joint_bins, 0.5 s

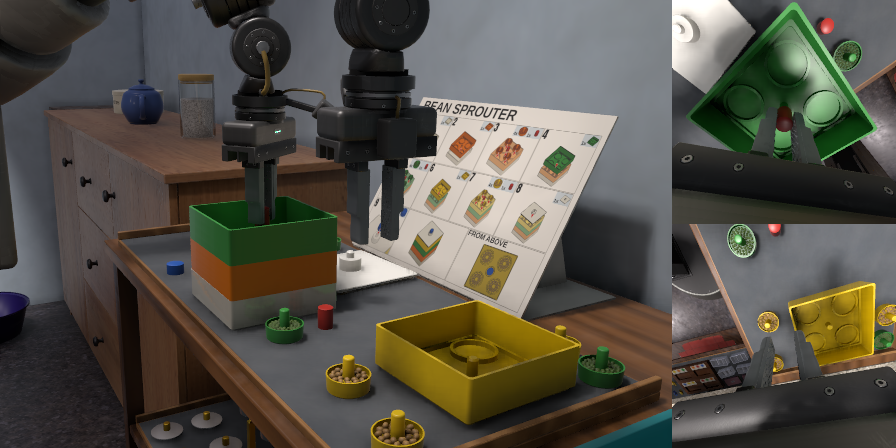R joints 127 39 -119 122 -72 22 -101, 453 -278 171, 0 0 -100, 100 0 0, 25. L joints 118 -5 -106 102 -66 23 -35, 432 -34 139, 0 0 -100, -79 -61 0, 18. Torso joints 643. Camera 99 -833 341, 47 85 -24, 88 -48 1

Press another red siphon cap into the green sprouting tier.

128 128 128 128 128 128 128 57 117 126 122 129 131 116 129 0 128
